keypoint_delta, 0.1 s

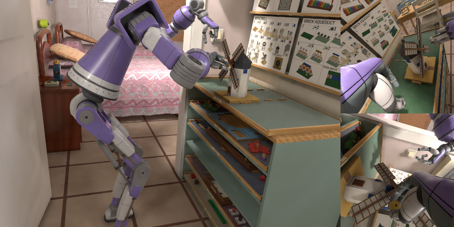R 291 240 1340, 94 31 15, -9 -19 98, 18, tips 16 30 124, 24 64 125, 6 62 125, -10 42 56. L 234 151 1624, 0 100 0, -88 0 47, 16, tips 15 -25 124, 15 -69 126, 6 -43 74, -10 -40 66. Base. Camera 1235, 2 35 94, 100 -5 0

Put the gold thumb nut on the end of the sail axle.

R477519533509448533506459504t501511497i499494498m501495498r500500501 L500500500504500498496500502t500499500i500500500m500500500r500500500 B500500500
